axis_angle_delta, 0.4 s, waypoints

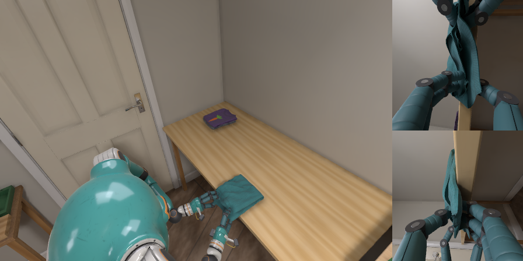R 440 -47 759, 85 53 7, 8 1 -100, 0, tips 0 -14 144, 12 4 145, -12 3 144. L 449 52 764, 97 -23 11, 11 0 -99, 12, tips 0 29 146, 12 3 139, -12 -3 142. Base. Camera 113 -489 1654, 36 72 -59, 85 -52 -12

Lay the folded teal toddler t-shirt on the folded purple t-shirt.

right position: -0.1 0.0 0.0; thumb: 0.0 2.2 -1.1; index: 0.0 -1.6 -0.8; middle: 0.0 -1.5 -0.8
left position: -0.5 0.0 -0.1; rotation: -0.05 -0.99 -0.09 0.9; gripper: 3.5; thumb: 0.0 0.1 0.0; index: 0.0 -3.0 0.7; middle: 0.0 -2.5 0.5
base: 0.0 0.0 0.0
